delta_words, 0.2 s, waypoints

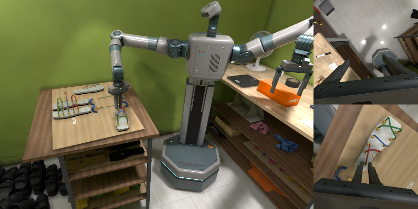R -237 758 1235, -3 100 -4, -72 -5 -69, 18. L 711 462 974, 0 100 0, -99 0 12, 128. Base. Camera 833, 2 51 86, 100 -4 0

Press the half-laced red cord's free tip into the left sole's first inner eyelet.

R down 1 away 1 tipaway 0 L right 0 tipaway 0 B500500500
